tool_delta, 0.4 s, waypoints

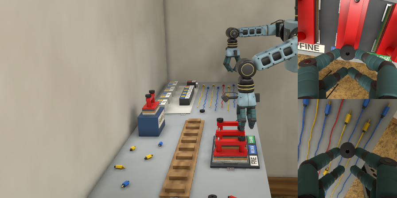R 482 463 2511, 0 100 0, 98 0 21, 22, tips 19 -19 131, 19 20 131, -19 13 129, -19 -13 130. L 334 494 1496, 0 100 0, 3 0 100, 20, tips 19 18 130, 19 -18 131, -19 -6 127, -19 7 127. Base. Camera 596, -2 24 97, 100 6 0

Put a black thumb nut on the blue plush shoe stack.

R501500500500499500484t500504499i500493498 L510483500500500622484t500491497i500517493m500502499r500498499 B500500500
